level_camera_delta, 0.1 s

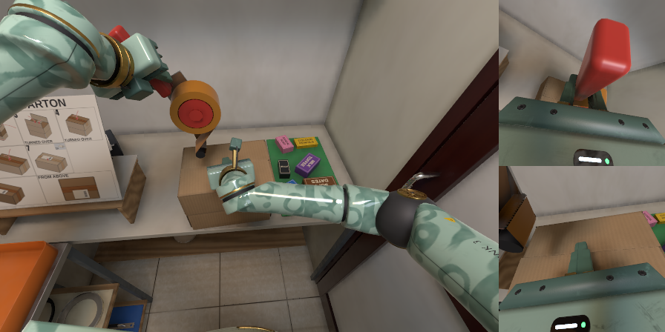R -67 464 428, -22 47 86, 97 -2 26, 0. L -181 214 420, 14 59 79, 89 -42 16, 22. Base. Head 5 49. Camera 672, 0 75 66, 100 0 0

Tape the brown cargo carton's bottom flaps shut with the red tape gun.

R499507500498500500500 L554497507500504508478 B500500500
